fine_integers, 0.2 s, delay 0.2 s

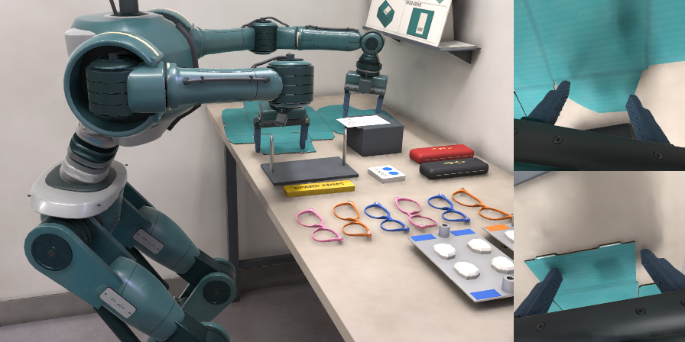R 336 212 17, -4 30 -95, -98 -18 -1, 106. L 565 379 46, -10 2 -100, 96 -24 -10, 76. Base. Camera 319 -1181 484, -3 93 -36, 100 3 -1
33617,21193,1667,-22407,18656,3320,10594,56524,37860,4574,-24174,-18831,950,7600,0,0,0

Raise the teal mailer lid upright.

36228,22312,1102,-22262,18957,3434,10600,56541,37882,4574,-24169,-18867,972,7600,-9,-4,0
